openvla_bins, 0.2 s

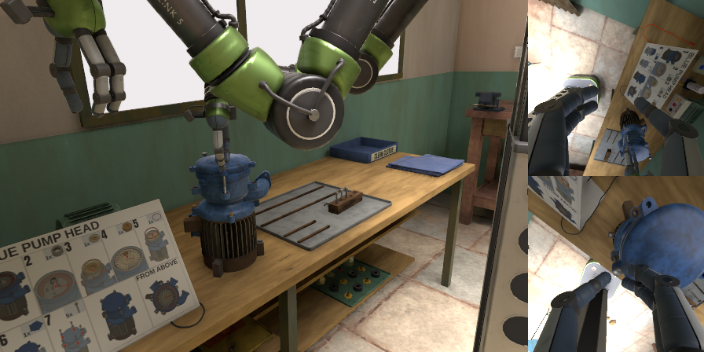R -107 -43 959, 5 93 37, -1 -37 93, 13, tips 0 -15 145, 12 15 147, -12 14 147. L -241 -101 522, 4 95 32, -84 -14 52, 50, tips 0 34 145, 12 -33 147, -12 -33 146. Base. Camera 592, -4 -95 -31

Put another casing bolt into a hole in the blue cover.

129 125 129 128 129 128 29 128 126 128 128 129 128 128 130 128 128 128 128 128 128 128 101 128 128 128 128 128 128 128 128 128 128 128 128
